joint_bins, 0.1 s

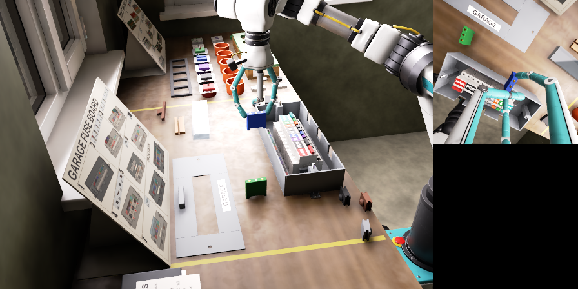R joints 134 37 -94 92 -70 100 -35, 579 -98 133, 1 0 -100, 2 -100 0, 59, tips 0 39 171, 29 16 201, -31 18 200. Torso joints 133. Base. Camera 758 809 666, -6 -83 -56, -99 11 -6

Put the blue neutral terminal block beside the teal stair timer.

130 139 130 140 130 130 131 64 128 128 128 128 128 128 128 128 128 128 128 128 128
